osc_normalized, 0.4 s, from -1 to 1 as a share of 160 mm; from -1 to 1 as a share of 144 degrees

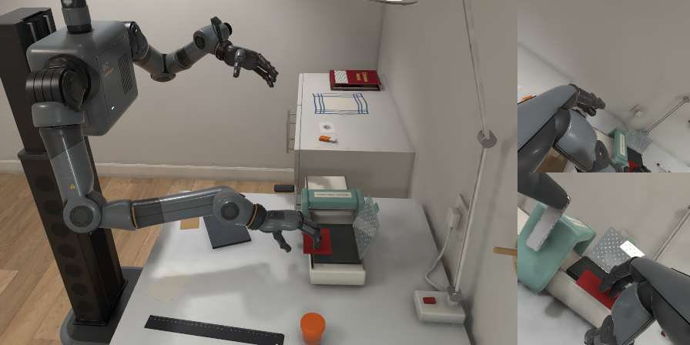R 643 -251 810, 42 5 -91, 90 10 43, 59, tips 17 9 123, 27 83 125, 6 86 125, -16 84 121. L 494 123 1123, 34 -88 -34, -89 -41 18, 96, tips 17 13 122, 29 -106 124, 6 -107 125, -18 -107 121. Camera 642 -1145 1574, -10 84 -53, 99 10 -2

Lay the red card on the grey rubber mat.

[0.045, 0.007, 0.030, 0.006, -0.074, 0.000, 0.07, 0.001, 0.024, 0.000, -0.003, -0.031, 0.000, 0.000, -0.024, 0.000, 0.003, -0.031, 0.000, 0.000, 0.000, 0.000, 0.000, 0.000, 0.000, -1.00, 0.000, 0.000, 0.000, 0.000, 0.000, 0.000, 0.000, 0.000, 0.000, 0.000, 0.000, 0.000]
